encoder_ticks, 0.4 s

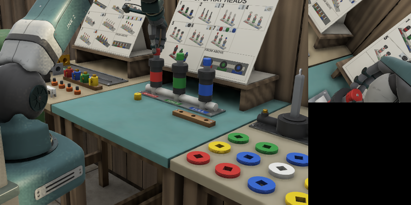R joints -12 43 61 38 4, 770 166 173, 0 4 -100, 99 15 1, 21, tips 14 26 124, 26 60 126, 7 63 126. Torso joints 526. Base. Camera -337 -580 413, 78 53 -32, 57 -82 1
1914,2540,2745,2479,2090,21,14,26,124,26,60,126,7,63,126,526,0,0,2048

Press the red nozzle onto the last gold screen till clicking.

1903,2465,2813,2485,2081,54,15,13,124,24,80,125,6,80,125,526,0,0,2048
